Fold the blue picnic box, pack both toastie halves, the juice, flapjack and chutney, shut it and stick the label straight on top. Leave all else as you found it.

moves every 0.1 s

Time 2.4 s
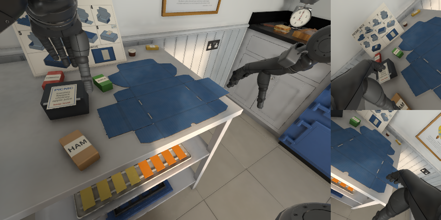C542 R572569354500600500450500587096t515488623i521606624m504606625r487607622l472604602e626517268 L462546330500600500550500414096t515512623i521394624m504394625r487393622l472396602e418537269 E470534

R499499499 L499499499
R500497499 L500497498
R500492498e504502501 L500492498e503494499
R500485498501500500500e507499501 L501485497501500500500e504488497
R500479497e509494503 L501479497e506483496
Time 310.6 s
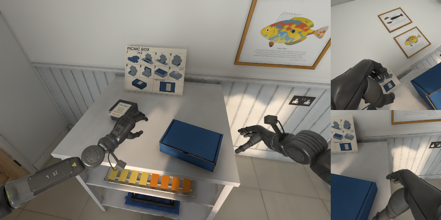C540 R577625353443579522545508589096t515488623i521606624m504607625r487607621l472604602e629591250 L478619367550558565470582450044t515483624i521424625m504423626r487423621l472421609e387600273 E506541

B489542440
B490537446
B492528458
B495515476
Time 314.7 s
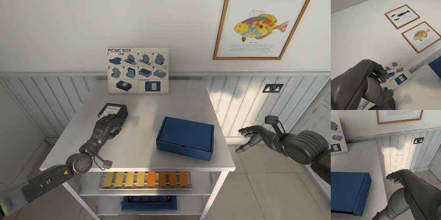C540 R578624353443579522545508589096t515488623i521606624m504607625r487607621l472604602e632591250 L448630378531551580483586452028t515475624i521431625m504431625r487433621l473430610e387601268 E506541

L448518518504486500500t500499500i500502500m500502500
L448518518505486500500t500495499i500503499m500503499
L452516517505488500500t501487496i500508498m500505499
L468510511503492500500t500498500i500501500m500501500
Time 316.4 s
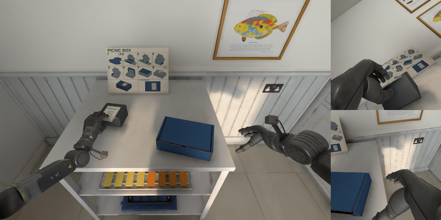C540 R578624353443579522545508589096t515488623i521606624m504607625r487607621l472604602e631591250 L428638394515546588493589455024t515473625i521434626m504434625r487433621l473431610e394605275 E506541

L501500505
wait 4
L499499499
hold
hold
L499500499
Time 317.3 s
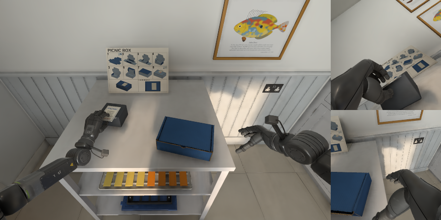C540 R578624353443579522545508589096t515488623i521606624m504607625r487607621l472604602e632591250 L428638396514546588493589454024t515473625i521434626m504434625r487433621l473431610e395605277 E506541

hold
hold
hold
Lt500494500i500505500m500505500r500504500l500505500
hold
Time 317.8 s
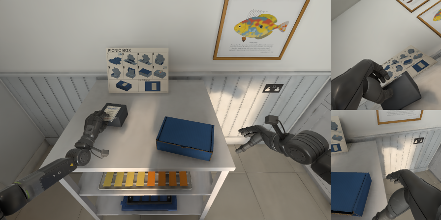C540 R578624353443579522545508589096t515488623i521606624m504607625r487607621l472604602e632591250 L428638396514546588493589454019t515470625i521436626m504436626r487435621l473433610e395605277 E506541

Lt500494500i500506500m500505500r500505500l500505500
Lt500495500i500506500m500505500r500505500l500506500
Lt500495500i500506500m500505500r500505500l500506500
Lt500495500i500506500m500505500r500505500l500506500
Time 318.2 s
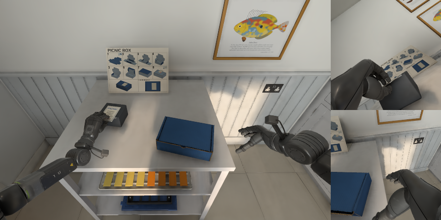C540 R578624353443579522545508589096t515488623i521606624m504607625r487607621l472604602e632591250 L428638396514546588493589455006t515464625i521443626m504442626r487441621l473440610e395605277 E506541

Lt500495500i500505500m500506500r500505500l500506500
L500499499t500495499i500501499m500501499r500505500l500506500
Lt501493497i499506497m500503498r500507500l500506499
Lt501492497r500506500
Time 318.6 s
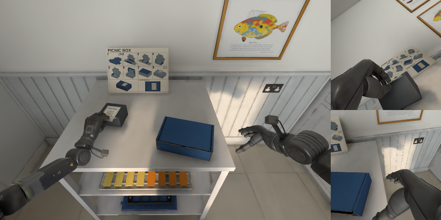C540 R578624353443579522545508589096t515488623i521606624m504607625r487607621l472604602e632591250 L428638396514546588493589455001t515460624i521444625m504444625r487446622l472447609e395605277 E506541

Lt501493497i500508498m500504498r501502499
Lt501491497m500504499r501503499l500501500
Lt501490497i500507498
Lt500489496
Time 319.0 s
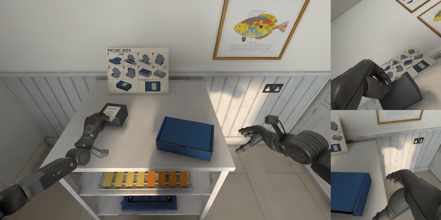C540 R578624353443579522545508589096t515488623i521606624m504607625r487607621l472604602e631591250 L428637396514546588493589455000t515460624i522446626m504445625r487448622l472449609e395605277 E506541

Lt501488496i499508497r501503498
hold
L500497500500500500500t501486495i499509497m501504498r501504498
L501492500
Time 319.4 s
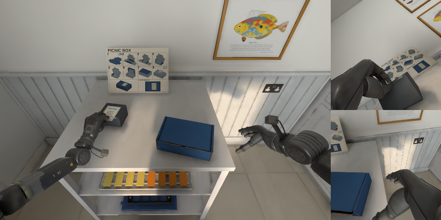C540 R578624353443579522545508589096t515488623i521606624m504607625r487607621l472604602e631591250 L428637396514545588492589455000t515459624i521446626m504446625r488448622l472449609e395605277 E506541

L501487501500501500500t501485494i499510496m500505498r500503499
L501484501t501484493
L500480502t502483493i499510496r500503498
L501478503t502482492i499511495r500503499
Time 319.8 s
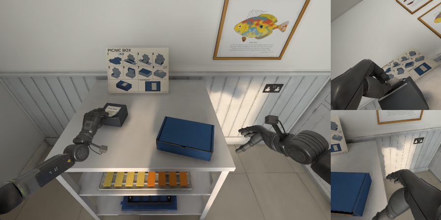C540 R578624353443579522545508589096t515488623i521606624m504607625r487607621l472604602e632591250 L428631397515546588492589455000t515457623i521447625m504447625r488451620l472449609e393603276 E506541

L501474503
L501471503t502481492i498513495m501506497r500500501l500501500
L503470501501500500500t502480492r500501500
L508470499t502480491i499514494
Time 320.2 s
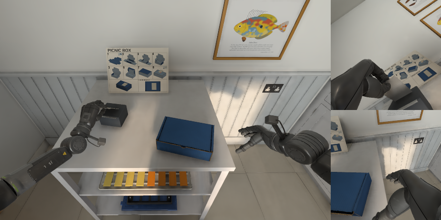C540 R578624353443579522545508589096t515488623i521606624m504607625r487607621l472604602e632591250 L429620398515545588492589456000t515457623i520447626m504446625r488452621l472450609e391601276 E506541

L524480493502501499500t503478490i500515493m500507497
L540490488502501499500
L552498484502501499500t503476489i497515493m501509496r501501500
L554499483503501500500t503475488i496516493
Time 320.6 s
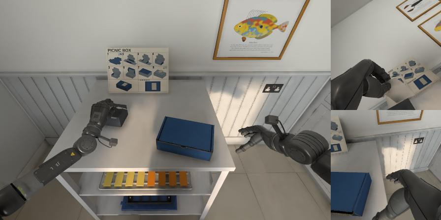C540 R578624353443579522545508589096t515488623i521606624m504607625r487607621l472604602e632591250 L445616394517543589492590458000t516457623i525448625m504446626r488453621l472450609e394605275 E506541

L554500483503501500500e520518502
L554500483503502499500t503474486i495517492m500511494r500501499
L554499483503502499500t503473486
L554499483t504472485i496519491
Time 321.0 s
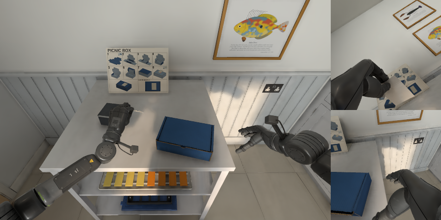C540 R578624353443579522545508589096t515488623i521606624m504607625r487607621l472604602e631591250 L466616388518539590492592462000t514456623i519447626m503446625r488454620l472450609e403613276 E506541

L554500483502501500500
L554500484503502499500t506471484i499521490m501511494e530516505
L553499484503502499500e531514506
L553499484503502499500t505469483i497522489m502512494e533514505
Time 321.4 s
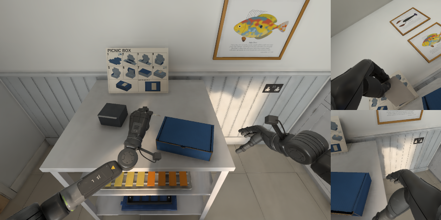C540 R578624353443579522545508589096t515488623i521606624m504607625r487607621l472604602e631591250 L488617382521536591492593465000t515456623i522447626m503446625r488454620l472450609e415620277 E506541

L552500483e535514503
L553500483502502500500t505468481i498523487r500501500e537512503
L553499483503501500500e539510503
L553499483503501499500t506466480i499524487m499513493e540509503
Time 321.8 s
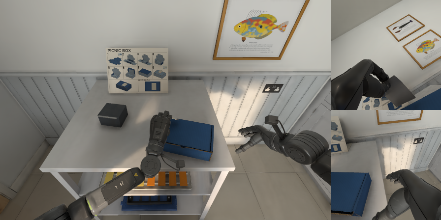C540 R578624353443579522545508589096t515488623i521606624m504607625r487607621l472604602e631591250 L509617375522533592492594468000t515455623i521447625m506446626r488454620l472450609e429625279 E506541

L552500483502501499500
L551499484502502499500
L537499488
hold
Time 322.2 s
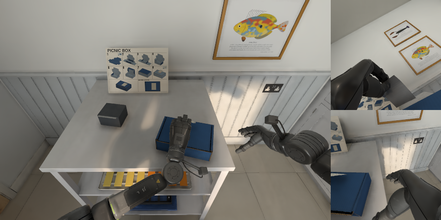C540 R578624353443579522545508589096t515488623i521606624m504607625r487607621l472604602e631591250 L526617371524531592492595470000t515455623i520447626m505446626r488455620l472450609e443627279 E506541

L501499499
hold
hold
L499499499
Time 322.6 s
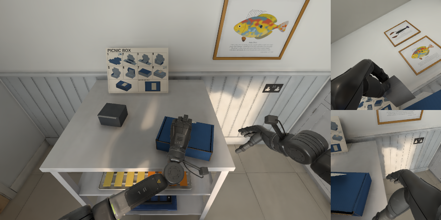C540 R578624353443579522545508589096t515488623i521606624m504607625r487607621l472604602e631591250 L527617371524531592492595470000t515455623i520447626m505446626r488455620l472450609e444627279 E506541

hold
hold
hold
Lt506467481i498525487m500514492r500501500
hold
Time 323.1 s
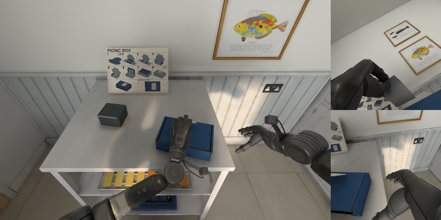C540 R578624353443579522545508589096t515488623i521606624m504607625r487607621l472604602e631591250 L527617370524531592492595470000t515455623i520447626m505446626r488455620l472450609e444627279 E506541

hold
hold
hold
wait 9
Lt507468481r500501499
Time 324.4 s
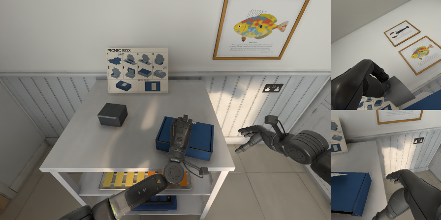C540 R578624353443579522545508589096t515488623i521606624m504607625r487607621l472604602e631591250 L527617370524531592492595470000t515455623i522447626m504446626r488455620l472450609e444627279 E506541

hold
hold
hold
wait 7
Lt506468482i497525486m501515491
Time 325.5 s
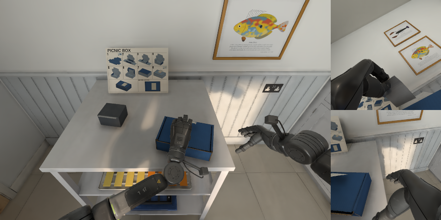C540 R578624353443579522545508589096t515488623i521606624m504607625r487607621l472604602e631591250 L527617370524531592492595470000t515455623i522447626m504446626r488456619l472450609e444627279 E506541

hold
hold
hold
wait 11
Lt506469482i498526486
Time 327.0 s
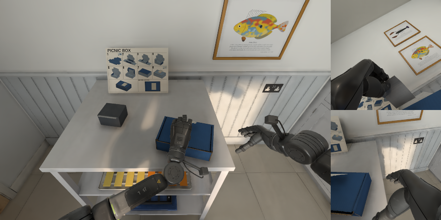C540 R578624353443579522545508589096t515488623i521606624m504607625r487607621l472604602e631591250 L527617370524531592492595470000t515456623i521447626m502447625r488456619l472450609e444627279 E506541

hold
hold
hold
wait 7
Lt505469483i498527485
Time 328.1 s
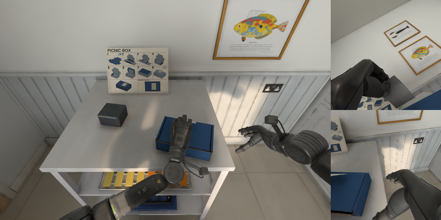C540 R578624353443579522545508589096t515488623i521606624m504607625r487607621l472604602e631591250 L527617370524531592492595470000t515456623i521447626m502447625r488456619l472450609e444627279 E506541

hold
R495498503501496497500t500510501i500495501m500494500r500495500l500497502 L499503500500499499500
R487497510503488493500 L500509501500498498500
R481497516504481489500t500509501i500495501m500494501r500495500 L500514501500498498500
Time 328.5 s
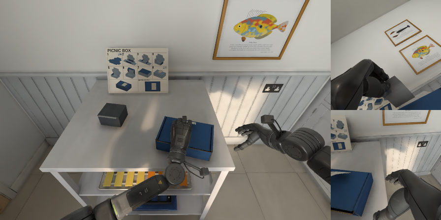C540 R575624355445582518536503593089t515497624i521601625m504601625r487602621l472602604e630591253 L527619371523531592494595470000t515456623i521447626m502447625r488456619l472450609e445627279 E506541

R478497519505478488500t500507500i500494500m500494500r500495500l500497502 L499515500
R478497519505478487500t500507500m500495500r500495500l500496502 L498514497
R478496518505478487500t500506500i500496500m500495500r500495500 L497513494
R479496517505478487500t500507500i500495500m500495500r500495500l500498501 L497513491499500500500
